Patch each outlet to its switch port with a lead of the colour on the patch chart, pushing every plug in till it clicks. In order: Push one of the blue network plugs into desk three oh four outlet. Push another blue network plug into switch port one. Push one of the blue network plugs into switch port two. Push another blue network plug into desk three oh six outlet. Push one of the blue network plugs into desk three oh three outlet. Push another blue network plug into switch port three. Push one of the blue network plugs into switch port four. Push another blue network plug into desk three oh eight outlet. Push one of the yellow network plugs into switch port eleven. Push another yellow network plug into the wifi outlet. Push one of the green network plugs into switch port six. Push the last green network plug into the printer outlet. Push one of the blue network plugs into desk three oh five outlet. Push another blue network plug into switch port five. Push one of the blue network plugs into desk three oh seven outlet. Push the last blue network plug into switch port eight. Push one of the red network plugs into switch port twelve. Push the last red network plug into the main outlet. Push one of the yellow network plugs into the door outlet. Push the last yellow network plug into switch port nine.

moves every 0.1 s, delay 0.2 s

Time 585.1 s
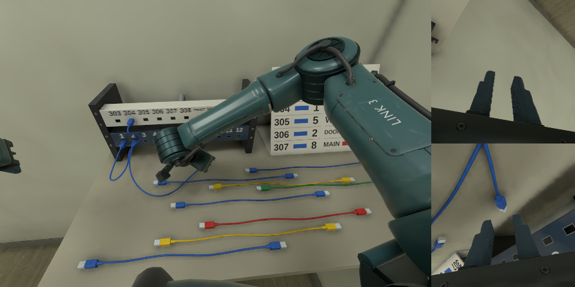C539 R490600353524575562419480556026e544525324 L391570312463576553417499444023e369523221 E483539

R500504503
R501508507500500500497
R502515510
R501518511
R500518508
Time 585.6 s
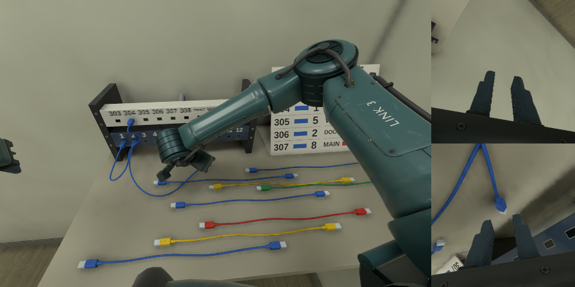C539 R491602354524575561419480556023e544527325 L391570312463576553417499444023e369523221 E483539

R500515504
R500509502
R500505500
R500502500
